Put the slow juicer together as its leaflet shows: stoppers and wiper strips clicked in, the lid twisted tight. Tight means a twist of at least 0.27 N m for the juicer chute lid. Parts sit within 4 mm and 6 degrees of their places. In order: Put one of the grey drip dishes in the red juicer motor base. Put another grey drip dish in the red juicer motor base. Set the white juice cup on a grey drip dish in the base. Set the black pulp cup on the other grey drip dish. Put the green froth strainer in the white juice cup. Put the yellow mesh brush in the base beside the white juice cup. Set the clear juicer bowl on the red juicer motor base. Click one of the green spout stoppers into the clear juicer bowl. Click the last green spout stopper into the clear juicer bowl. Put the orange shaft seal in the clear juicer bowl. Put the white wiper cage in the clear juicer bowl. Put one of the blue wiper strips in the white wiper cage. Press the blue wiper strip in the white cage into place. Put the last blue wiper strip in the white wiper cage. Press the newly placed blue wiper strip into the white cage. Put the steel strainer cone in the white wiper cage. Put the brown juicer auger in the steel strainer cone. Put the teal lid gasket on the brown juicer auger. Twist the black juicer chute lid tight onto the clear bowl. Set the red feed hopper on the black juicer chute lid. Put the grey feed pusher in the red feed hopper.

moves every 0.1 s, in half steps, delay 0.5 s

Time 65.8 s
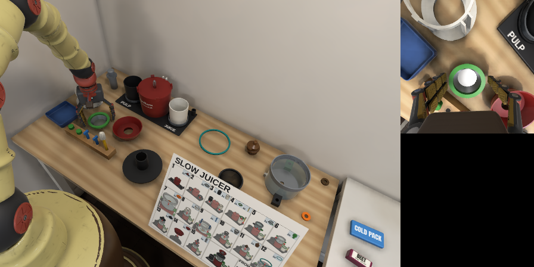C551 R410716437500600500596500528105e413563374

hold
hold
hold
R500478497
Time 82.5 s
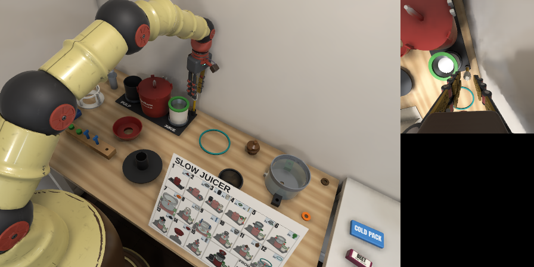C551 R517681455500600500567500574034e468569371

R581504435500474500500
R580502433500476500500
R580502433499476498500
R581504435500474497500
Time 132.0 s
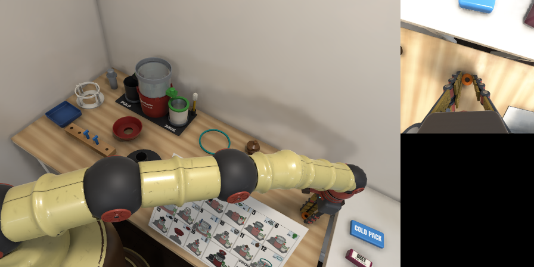C551 R623718336500600500478500402028e526613313

R419458565
R419460565
R420460564
R420458564
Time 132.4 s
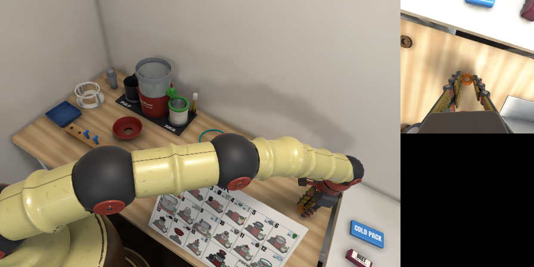C551 R613709344500600500478500402028e522597317

R419458565
R419460565
R419460565
R419460565
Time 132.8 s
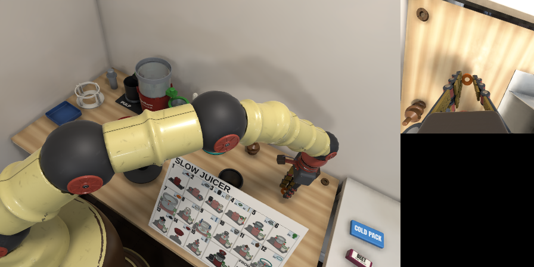C551 R597702357501600500478500402028e512579324

R419460565
R419460565
R421460565
R421458565
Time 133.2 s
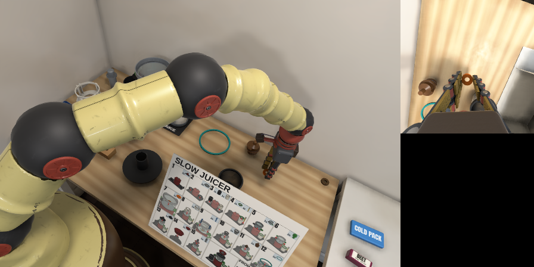C551 R580694371501600500478500402028e501567331

R419460565
R419460565
R420460567
R421460565
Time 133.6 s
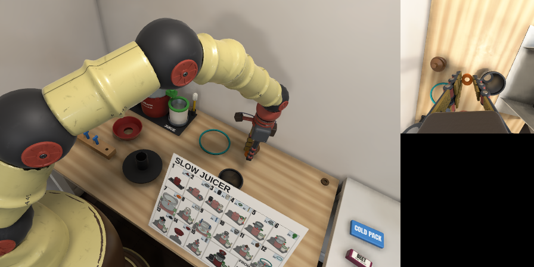C551 R563686386501600500478500402028e490557337

R420462564
R419460565
R419460565
R420460564
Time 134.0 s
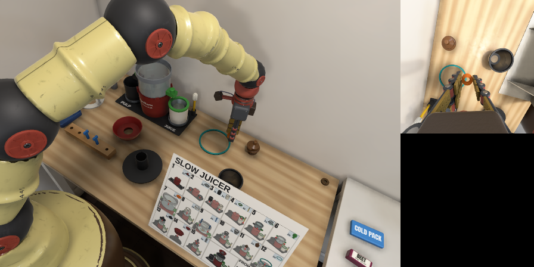C551 R545678401500600500478500402028e479551342

R420460564
R420460567
R420460567
R420462564
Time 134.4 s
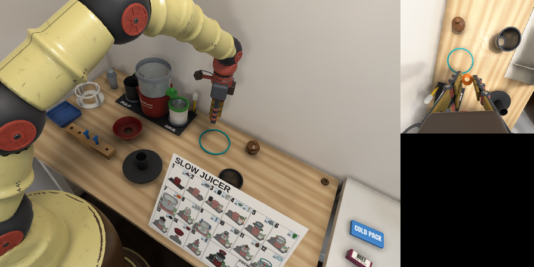C551 R528670415500600500478500402028e469546347

R420464564
R420466567
R419472565
R420480567
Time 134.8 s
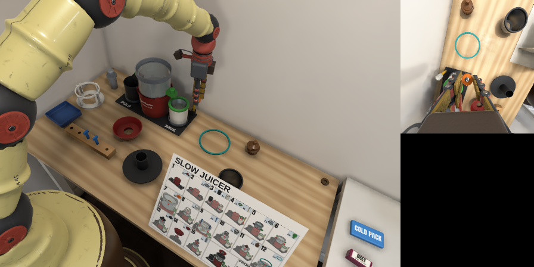C551 R509661432500600500478500402028e460543352

R418486568
R420492564
R427494559
R444496545503500500500
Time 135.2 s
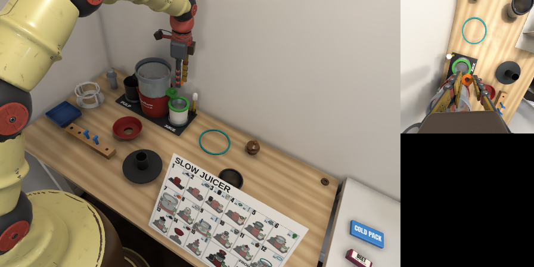C551 R491655446500600500478500402028e451543357

R462500529
R480500514
R492498506
R498498501
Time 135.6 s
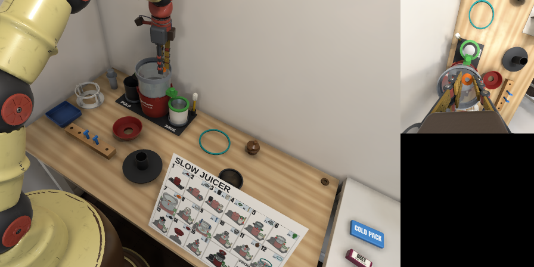C551 R476654459500600500478500402028e444547365

R499498498
hold
hold
hold
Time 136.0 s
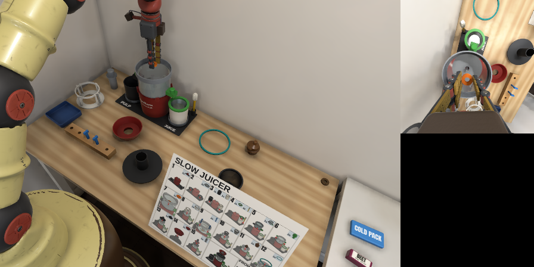C551 R470655464500600501478501402028e442549368

hold
R505498497
R508498494
hold
hold
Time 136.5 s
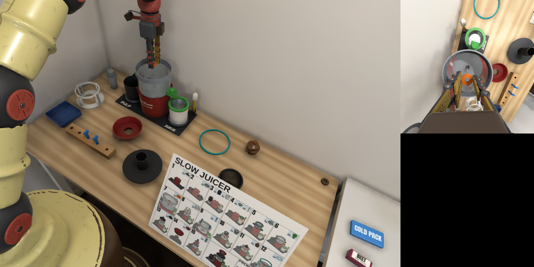C551 R469655464500600501478501402028e441549368

hold
hold
hold
R502496496
hold
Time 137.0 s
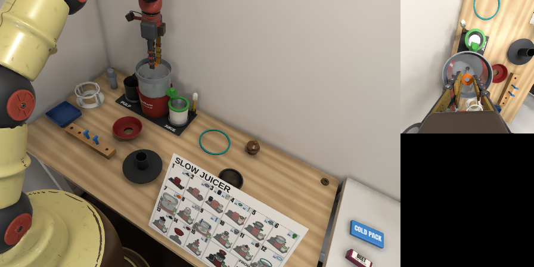C551 R470655464500600501478501402028e442549368

hold
R500516497
R500536497498500501500
R502554496500500503500
R503558498501500504500
R503558493
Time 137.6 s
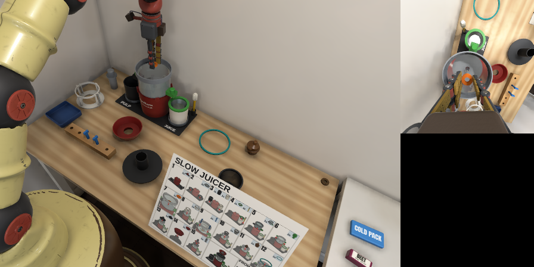C551 R471655464500600501478501402028e442549368

R501550494501500502500
R500532497
R500520497
R500512497
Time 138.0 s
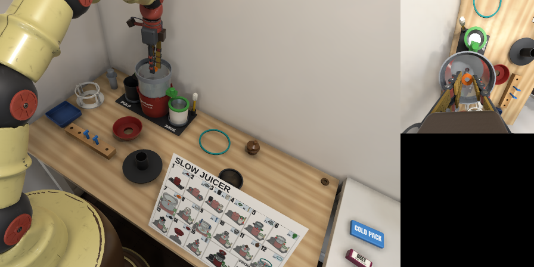C551 R471664464498600501478500402028e444554371

R500510497
R500510497
R502514496500500500497
R502524496
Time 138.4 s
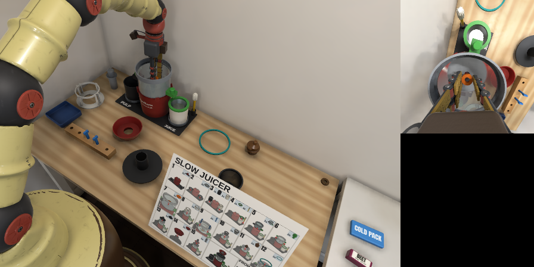C551 R471675464497600501478500402028e445558373

R502528496500500500505
R502524496
R502512496
R502502496
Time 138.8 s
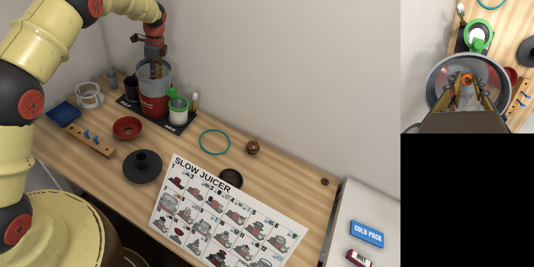C551 R471677464497600501478500402029e445560374

hold
hold
hold
hold
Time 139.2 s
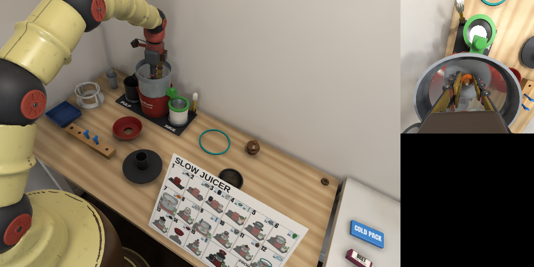C551 R471683464497600501478500402030e445562375

R502498496500500500510
hold
hold
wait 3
R500488497
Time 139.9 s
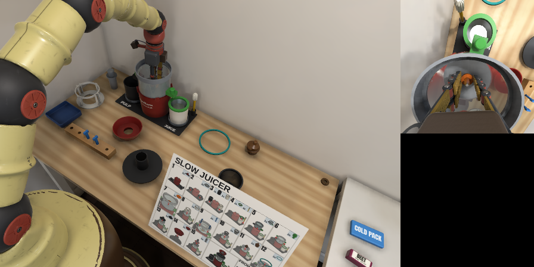C551 R471683464497600501478501402030e445562375

R500468497
R502438499500500500500
R500412497
R500396497
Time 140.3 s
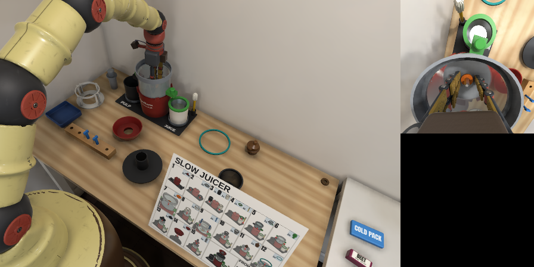C551 R471683464497600501478501402040e445562375

R500390497
R483406500498498501508
R449434504497494500500
R421470509499488498500
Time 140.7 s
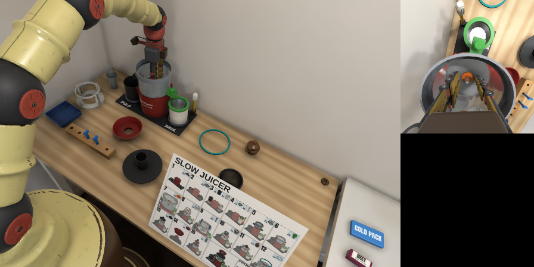C551 R471672464497600501478501402041e444556372

R403498512499486498500
R398520508500486500500
R401532509500486500500
R406540510500486500500
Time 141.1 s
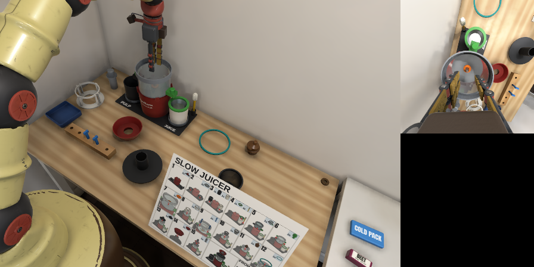C551 R468654464497600501479500402041e440549368

R411550509500486500500
R413556508500488500500
R414560507501488502500
R415560508503488500500
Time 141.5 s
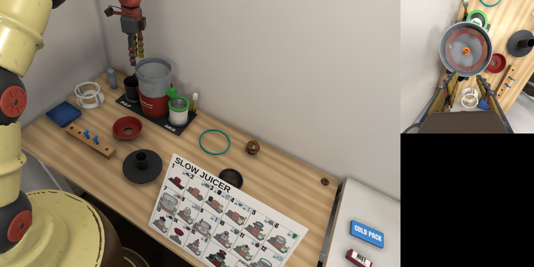C551 R447655467498600500489500401049e430549370

R417560507502488499500
R415560508500488500500
R414562507501488502500
R418560509503488500500
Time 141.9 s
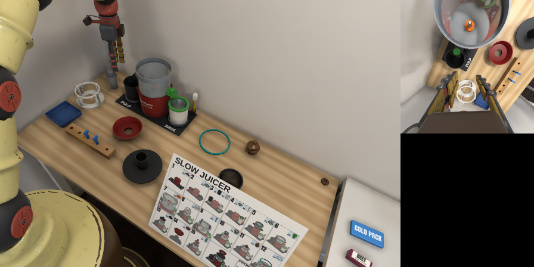C551 R427667470499600499499499400049e421555375

R424556507503490500500
R437550505501492502500
R457540501501494502500
R478526501
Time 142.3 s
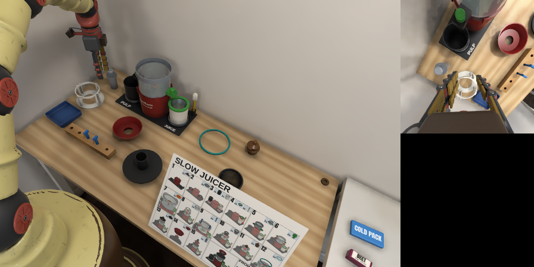C551 R408681472500600499508499400049e412563380

R492514499
R498506497
hold
hold
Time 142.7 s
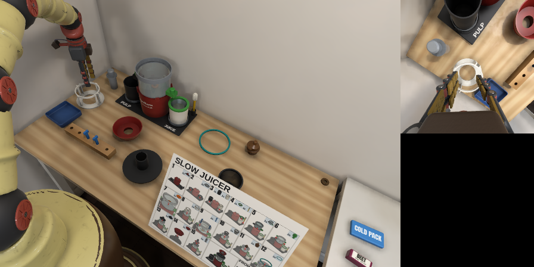C551 R392694475500600499515499401049e404572384

hold
hold
hold
hold
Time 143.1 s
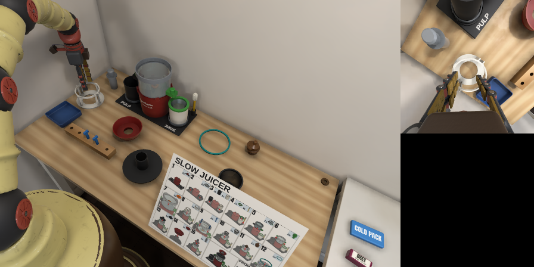C551 R390698475500600500516500401049e403574385

R502494499
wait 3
R503514490
R505532487
R505546489
R502546496
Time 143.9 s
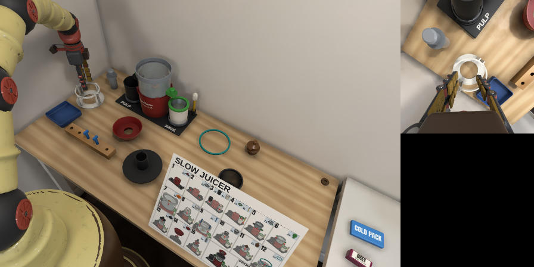C551 R390697475500600500516500401049e403574385

R502546496
R502536496
R501522494
R500510497502498499519
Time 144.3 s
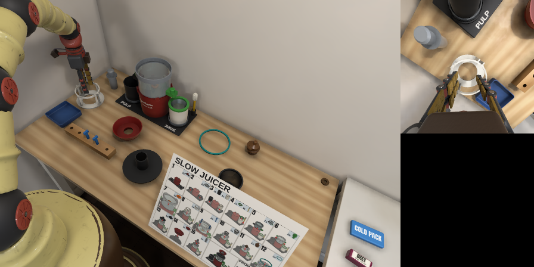C551 R391704474500600500516500401049e403577386

R500502497
R500500497500500500500
R500496497
hold
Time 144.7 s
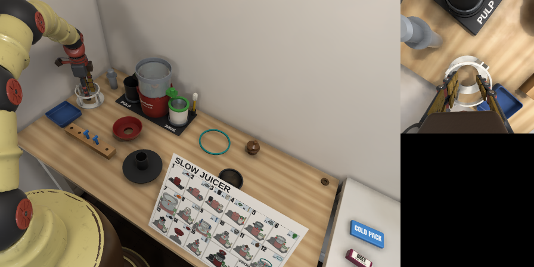C551 R391713474500600500516500401049e403582388

hold
hold
hold
hold
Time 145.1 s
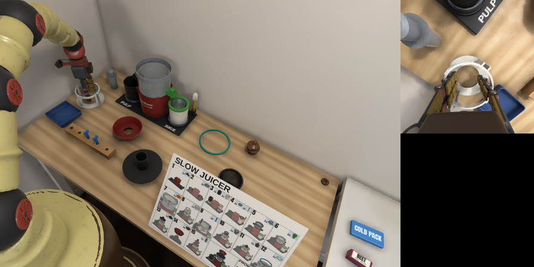C551 R391714474500600500517500401063e403583388

hold
R502476496
R505452497
R518424497
